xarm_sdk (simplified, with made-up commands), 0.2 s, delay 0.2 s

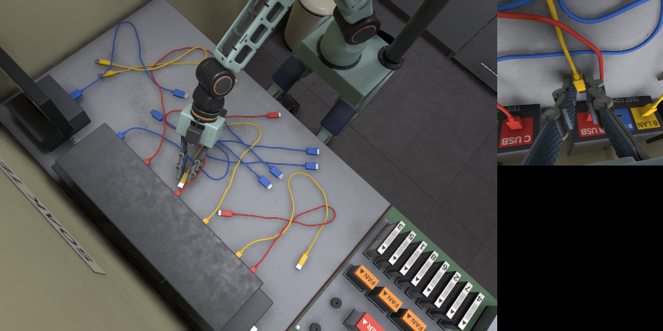R 678 -15 844, 54 21 -81, -36 93 0, 14. Base. Camera 851 229 1786, -31 -15 -94, -69 71 12
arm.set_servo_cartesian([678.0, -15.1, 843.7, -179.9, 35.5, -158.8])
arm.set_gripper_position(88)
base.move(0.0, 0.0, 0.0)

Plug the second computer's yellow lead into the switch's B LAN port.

arm.set_servo_cartesian([678.4, -16.4, 842.1, -179.8, 35.4, -158.8])
arm.set_gripper_position(0)
